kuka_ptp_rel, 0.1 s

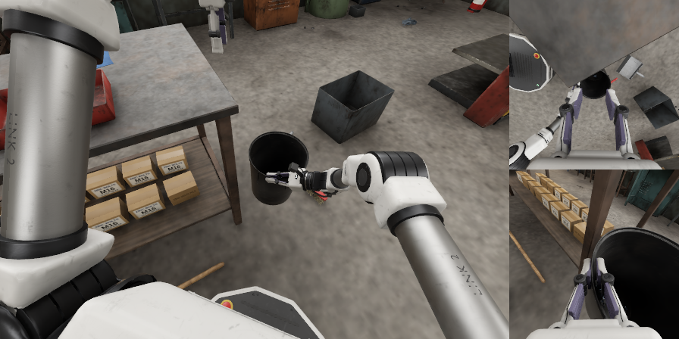R joints 88 -19 62 99 -60 12, 594 130 521, 4 92 -38, 97 6 25, 6. L joints 139 6 55 -5 -83 -81, 660 311 947, 1 1 -100, 98 22 1, 40. Torso joints 404. Camera 126 26 1208, 56 20 -80, 34 -94 0

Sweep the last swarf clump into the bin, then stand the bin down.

R: PTP_REL {A1 -2.59, A2 0.19, A3 -0.51, A4 2.85, A5 1.15, A6 -2.51}
R: GRIP(0.0)
L: GRIP(39.7)
